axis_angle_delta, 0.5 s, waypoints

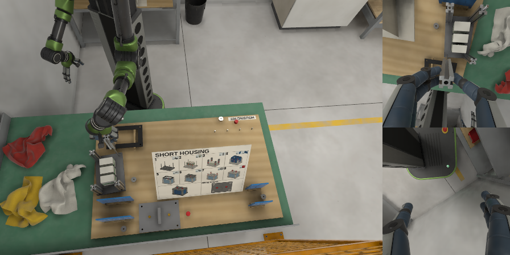R 128 -222 789, 0 0 -100, 100 0 0, 126, tips 0 -75 146, 12 74 147, -12 74 147. L 494 331 1109, -1 2 -100, 56 -83 -2, 18, tips 0 18 145, 12 -18 146, -12 -18 146. Base. Camera 717 747 2075, -40 -12 -91, -41 91 7

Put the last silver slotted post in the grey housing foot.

right position: 0.0 0.0 0.0; index: 0.0 0.0 0.0; middle: 0.0 0.0 0.0
left position: 0.0 0.0 -0.6; rotation: -0.38 -0.80 0.47 0.2; gripper: 0.3; thumb: 0.0 -1.3 -0.4; index: 0.0 1.2 -0.5; middle: 0.0 1.1 -0.4
base: 0.0 0.0 0.0
